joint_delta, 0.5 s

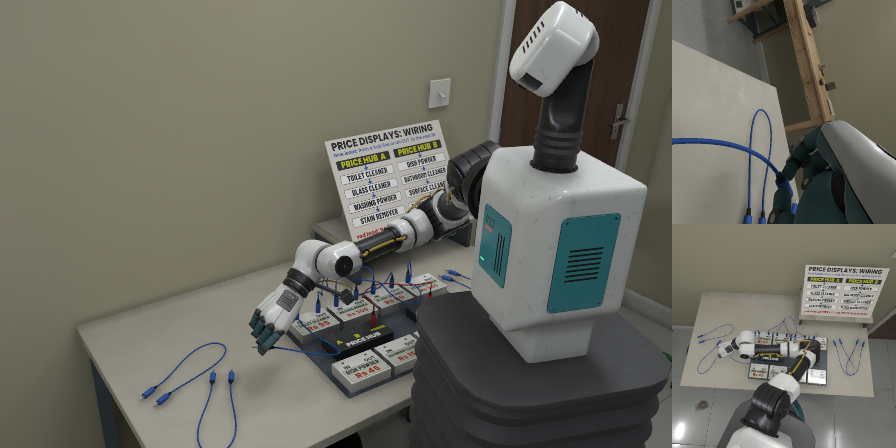R joints -24 52 122 59 -35 -52, 394 -314 96, 49 -10 -87, 45 88 16, 2, tips 17 34 106, 18 57 108, 7 45 62, -10 43 56, -22 42 51. Torso joints 430. Base. Camera 528 787 899, -23 -88 -42, -97 24 2

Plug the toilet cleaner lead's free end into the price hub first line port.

R462470563342491831498t501505498i501495498m500500500r500500500l501499501 B500500500
